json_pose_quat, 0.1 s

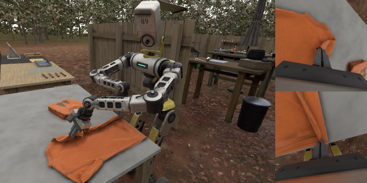R 264 -5 832, 1 -12 -99, 5 -99 12, 3. L 597 76 858, 41 -30 -86, 13 -92 38, 4. Base. Camera 733 772 1347, -57 -74 -35, -80 59 6
{"right": {"position": [0.264, -0.005, 0.832], "rotation": [0.058, 0.998, 0.027, 0.003], "gripper": 0.003}, "left": {"position": [0.597, 0.076, 0.858], "rotation": [0.176, 0.959, 0.105, 0.197], "gripper": 0.004}, "base": [0.000, 0.000, 0.000]}

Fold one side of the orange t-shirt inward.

{"right": {"position": [0.263, 0.006, 0.830], "rotation": [0.073, 0.997, 0.027, 0.003]}, "left": {"position": [0.597, 0.092, 0.851], "rotation": [0.191, 0.955, 0.106, 0.201], "gripper": 0.006}}
